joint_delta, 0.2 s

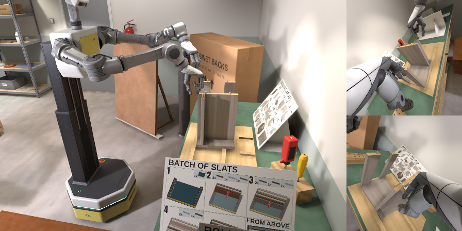R joints 70 53 -52 71 77 -64 6, 832 -325 1063, 0 0 -100, 91 41 0, 7, tips 16 35 134, 16 69 136, 7 47 80, -11 43 72. L joints 77 28 -50 83 62 -75 24, 762 -25 1100, 0 0 -100, -77 64 0, 67, tips 12 -9 134, 25 -93 135, 7 -93 136, -12 -93 132. Torso joints 861. Base. Camera 976 -1449 1509, -20 87 -45, 98 20 -3

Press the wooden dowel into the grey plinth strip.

R528501491484519486493499t500500501i500498500m500500500r500500500 L500500500499500501499500t500501500i501501500m500500500r500500500 B500500500
